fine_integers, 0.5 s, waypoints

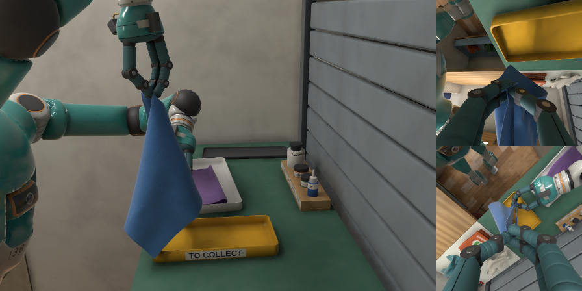R 434 -52 340, 9 -1 -100, 68 74 5, 0, tips 0 -5 143, 12 6 145, -12 5 145. L 447 -4 127, -22 -80 -56, 97 -26 0, 0, tips 0 7 146, 12 -3 148, -12 -5 147. Base. Camera 497 -819 477, 7 95 -31, 100 -8 -3
43398,-5154,34015,11130,28502,404,0,0,-501,14300,1151,618,14525,-1152,527,14527,44689,-380,12747,18763,14430,-9942,0,0,718,14631,1151,-316,14758,-1151,-487,14697,0,0,0

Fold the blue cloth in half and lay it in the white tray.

43371,-5150,34039,11133,28501,403,0,0,436,13838,1152,-283,14121,-1152,-256,14131,44690,-380,12737,18764,14433,-9942,0,0,-1076,13708,1152,1203,14035,-1151,837,14094,8,6,0
